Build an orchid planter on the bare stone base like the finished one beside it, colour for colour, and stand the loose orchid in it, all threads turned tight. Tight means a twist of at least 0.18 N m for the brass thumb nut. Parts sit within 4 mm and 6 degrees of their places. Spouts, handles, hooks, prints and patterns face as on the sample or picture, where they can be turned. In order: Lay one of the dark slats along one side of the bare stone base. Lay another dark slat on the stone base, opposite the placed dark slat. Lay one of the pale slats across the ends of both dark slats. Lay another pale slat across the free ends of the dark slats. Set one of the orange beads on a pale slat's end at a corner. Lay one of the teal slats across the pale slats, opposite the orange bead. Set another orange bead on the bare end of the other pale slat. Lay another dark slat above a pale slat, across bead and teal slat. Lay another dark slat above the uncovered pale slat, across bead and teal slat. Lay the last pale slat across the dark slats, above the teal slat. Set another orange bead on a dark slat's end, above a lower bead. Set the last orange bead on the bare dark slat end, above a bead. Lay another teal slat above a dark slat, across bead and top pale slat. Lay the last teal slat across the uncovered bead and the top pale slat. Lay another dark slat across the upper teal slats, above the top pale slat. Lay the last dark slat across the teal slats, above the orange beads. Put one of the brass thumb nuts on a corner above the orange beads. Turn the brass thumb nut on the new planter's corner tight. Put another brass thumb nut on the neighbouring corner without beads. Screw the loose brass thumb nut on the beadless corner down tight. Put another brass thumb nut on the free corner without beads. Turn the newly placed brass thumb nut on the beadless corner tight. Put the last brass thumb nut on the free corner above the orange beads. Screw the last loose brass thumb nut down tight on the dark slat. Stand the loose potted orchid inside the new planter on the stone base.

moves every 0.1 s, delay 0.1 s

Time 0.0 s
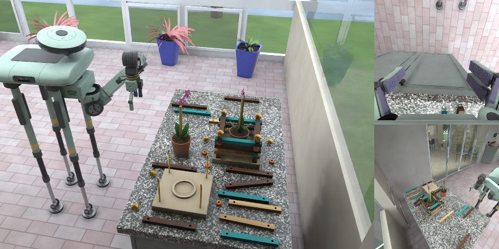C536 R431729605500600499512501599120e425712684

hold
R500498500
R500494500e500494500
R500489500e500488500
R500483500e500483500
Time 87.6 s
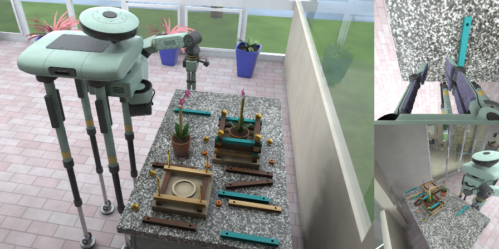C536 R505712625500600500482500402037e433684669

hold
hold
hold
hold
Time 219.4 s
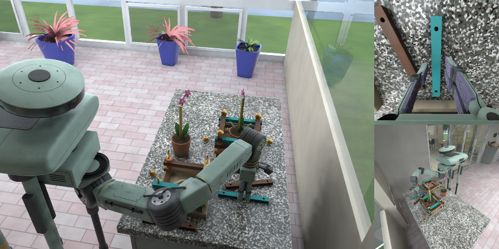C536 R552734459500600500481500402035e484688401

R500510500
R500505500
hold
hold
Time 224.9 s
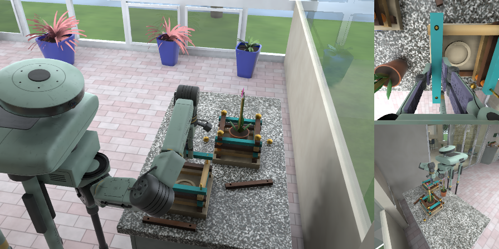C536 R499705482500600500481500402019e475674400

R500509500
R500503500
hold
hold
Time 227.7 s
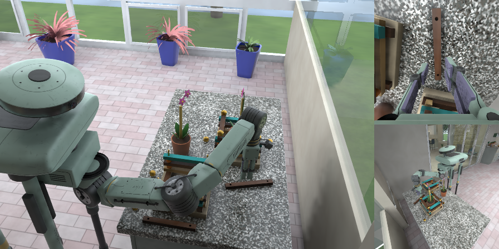C536 R555723475499600500511500401035e493690415

R512508500500498499500
R505503501
hold
hold
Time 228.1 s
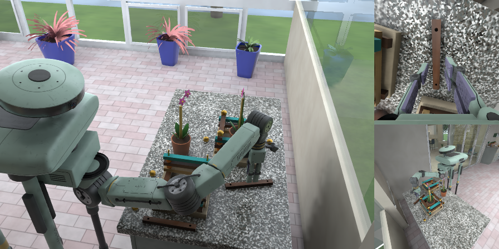C536 R560726475500600500513500401035e495692418

hold
R500510500
R500519500e499505494
R500523500e498501494
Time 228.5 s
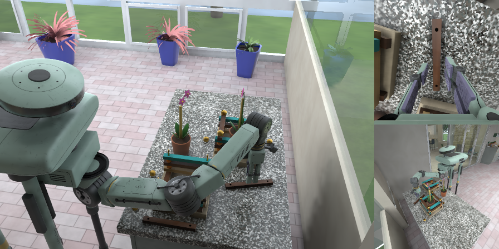C536 R560729475500600500513500401035e495693417

R500520501e498501495
R500515501
R500510500
R500505500
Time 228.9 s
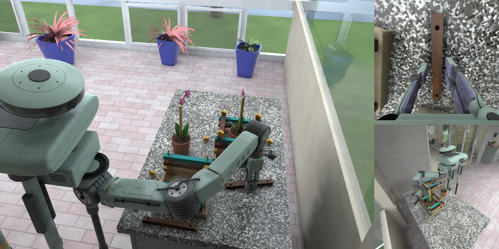C536 R560737476500600500513500401035e495694415

hold
hold
R500500499500500500465
hold
hold
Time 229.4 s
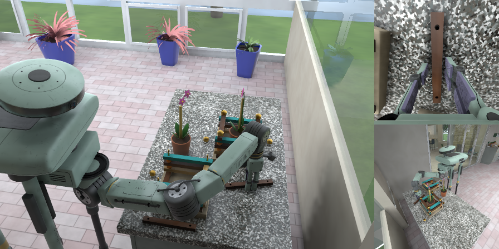C536 R560738475500600500513500401034e495695415

hold
hold
hold
hold
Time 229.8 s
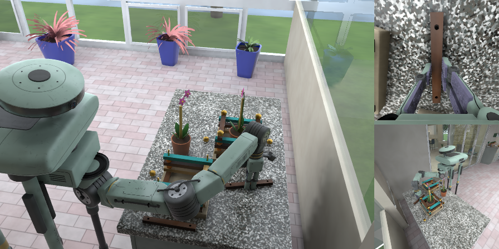C536 R560738475500600500513500401019e495695415

hold
R500498500
R500492500
R500485500500499500500
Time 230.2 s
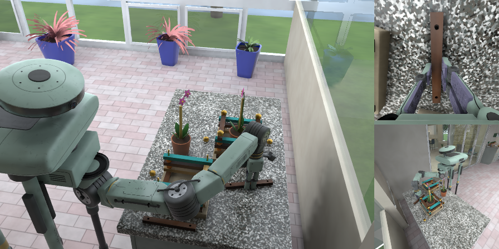C536 R560737475500600500513500401019e495695415

R499476500500498500500
R496469499500495500500
R488466495500488500500
R479465492500480500500
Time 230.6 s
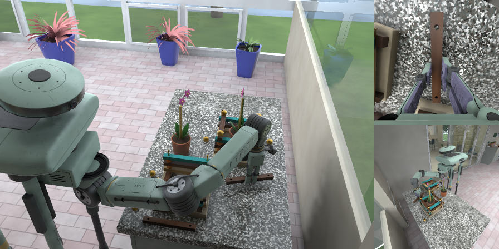C536 R559730475500600500515500401019e494690417

R472468489500473500500
R469471487500468501500
R467474486500466501500
R466476486499467501500
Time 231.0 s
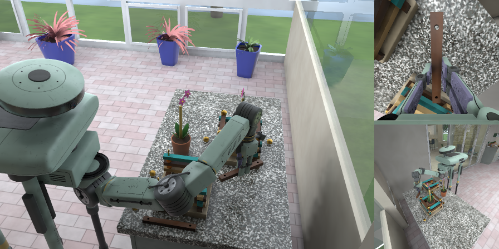C536 R548714471501600500552500415019e488684410

R463477486499466501500e481487480
R462479487500466501500e480488479
R464481488500469501500
R469485489500474501500
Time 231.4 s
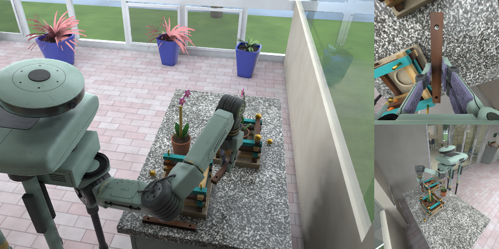C536 R532704466501600500587499450019e480680402

R478490492500481501500e491499490
R485493495500487501500e492496494
R491495497500493501500e495496497
R496498499500497501500e498498499
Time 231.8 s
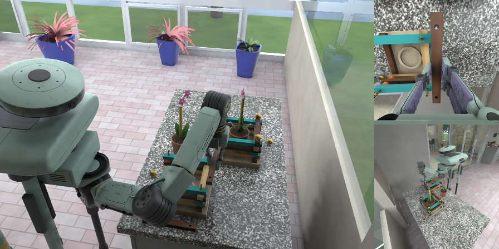C536 R522699463501600500597499477019e476679397

R499500500
hold
hold
R492500497
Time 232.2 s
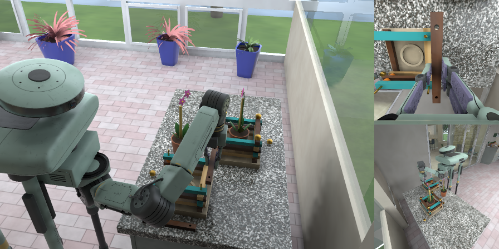C536 R520698462500600500598500482019e475679396

R484501494
R484501493
R489502495
R494504498e494499495
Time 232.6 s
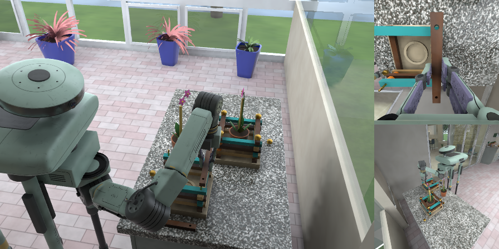C536 R515698460500600500598500481019e472679393

R498506499e493495496
R500507500e493494497
R500508501e494496497
R500506500e496498498
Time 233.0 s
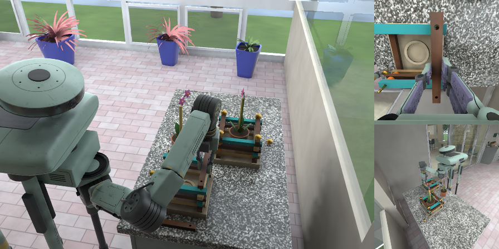C536 R514701460500600500598500481019e470678391

R500504500
R500503500
R500503500
hold
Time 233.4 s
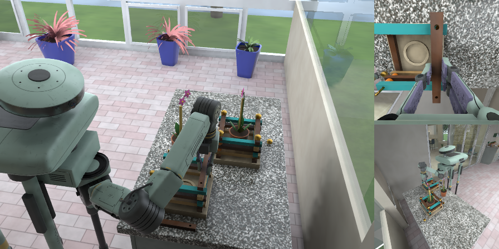C536 R514703460500600501598500481019e468678391

hold
R501499500
R501497500498501500500
R500497500498501500500
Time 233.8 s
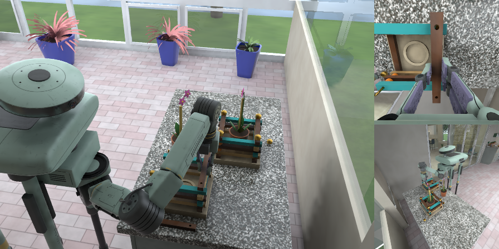C536 R514703460500600500598500481019e468678390

R500499500
R500501499499500500500
R500503500
R500503500
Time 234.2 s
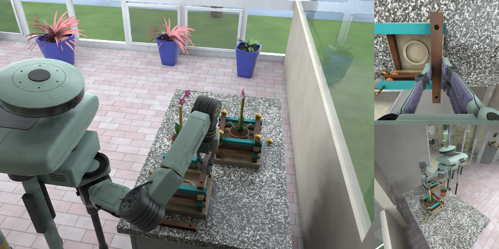C536 R514702460500600498598500480019e469677391

R500503500
hold
hold
hold
R500504500
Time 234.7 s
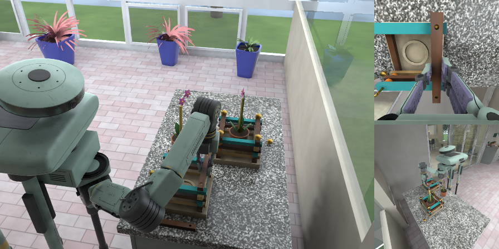C536 R514703460500600498598500480019e469677391

R500509500
R500509500
R500505500
R500502500
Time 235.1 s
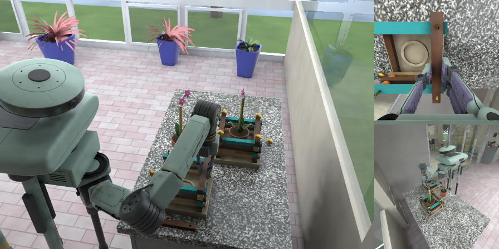C536 R514706460500600498598500480019e469679390

hold
hold
R500501500499500500516
hold
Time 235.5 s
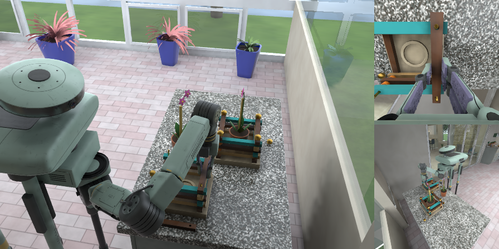C536 R514706460500600499598500480019e469679390

hold
hold
hold
hold
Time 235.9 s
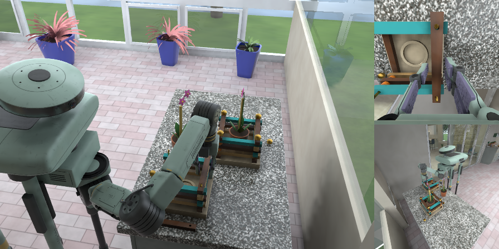C536 R514707460500600498598500480035e469679390

R500496500501500500500
R500489500502500500500
R499483498502501500500
R497479496501503500500
R494480490500507500500
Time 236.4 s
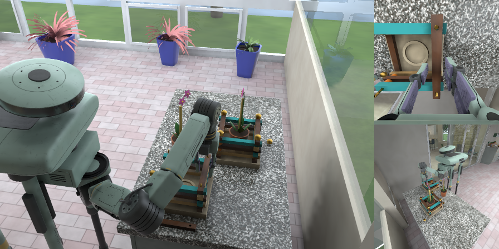C536 R514704460500600500598500480035e468678390

R490486482499513500500
R485492472500519500500
R480499465500524500500
R476505459500529501500
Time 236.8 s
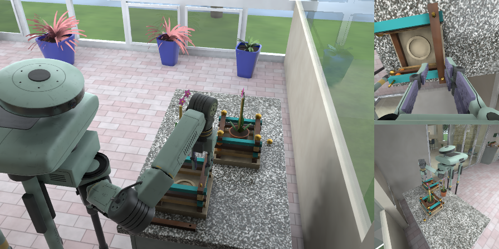C536 R511696454500600500594500466035e460674387

R476509459501531501500
R476513461503532500500
R477516466505531500500
R478520473506531501500
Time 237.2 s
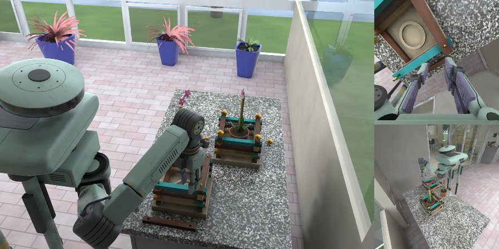C536 R499700435501600502567501426035e440676376

R481525481505530502500
R482530489504530503500
R482534495503531503500
R483534500501530503500
